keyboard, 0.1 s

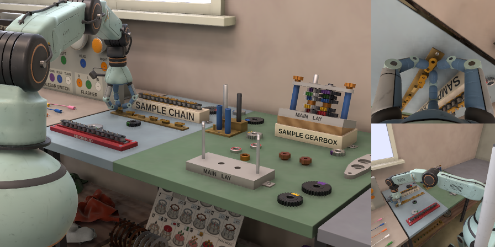R -229 460 1783, 0 100 1, 65 0 76, 18, tips 0 -18 132, 15 9 132, -13 8 132. Base. Camera 480, 0 28 96, 100 1 0

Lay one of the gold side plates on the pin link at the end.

> a7 r12 s11 x15
